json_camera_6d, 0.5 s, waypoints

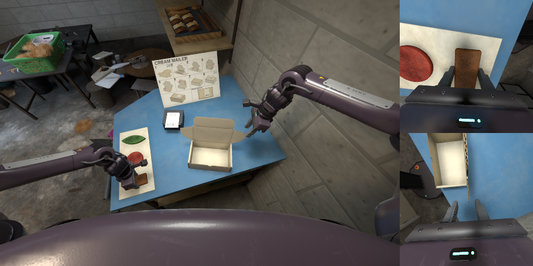R 220 -12 670, -24 52 82, 11 -82 56, 40. L -317 238 731, 0 55 83, 33 78 -52, 55. Base. Head 0 56. Camera 764, 0 -56 -83
{"right": {"position": [0.220, -0.012, 0.670], "rotation": [-0.965, -0.220, -0.141, 0.106, -0.823, 0.558], "gripper": 0.040}, "left": {"position": [-0.317, 0.238, 0.731], "rotation": [0.943, -0.278, 0.184, 0.333, 0.785, -0.523], "gripper": 0.055}, "base": [0.000, 0.000, 0.000], "head": [0.001, 0.976]}

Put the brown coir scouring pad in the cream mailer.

{"right": {"position": [0.219, -0.012, 0.670], "rotation": [-0.965, -0.220, -0.140, 0.106, -0.823, 0.558], "gripper": 0.040}, "left": {"position": [-0.255, 0.174, 0.713], "rotation": [0.979, -0.170, 0.113, 0.204, 0.816, -0.542], "gripper": 0.045}, "base": [0.000, 0.000, 0.000], "head": [-0.001, 0.976]}
